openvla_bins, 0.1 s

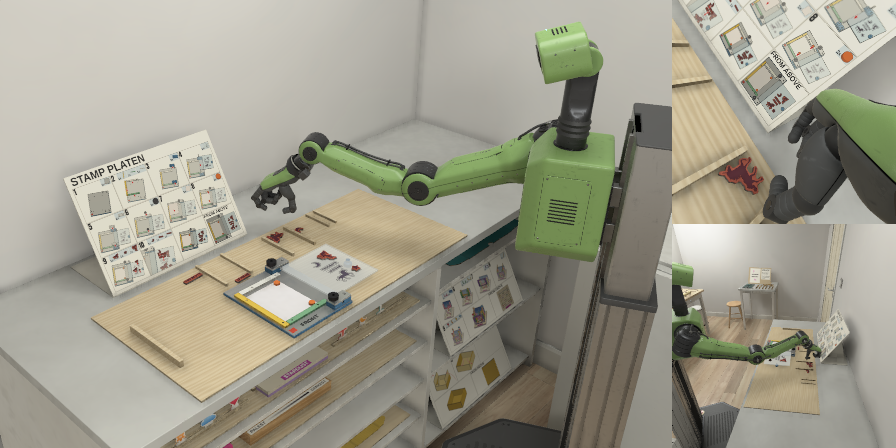R -162 -30 2081, -1 86 50, -97 -14 21, 26, tips 17 18 107, 16 75 108, 6 43 74, -10 40 66. Base. Camera 1067, 2 -87 -49

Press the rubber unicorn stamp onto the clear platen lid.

128 132 130 128 128 128 70 128 128 128 128 128 128 128 128 128 128 128 128 128 128 128
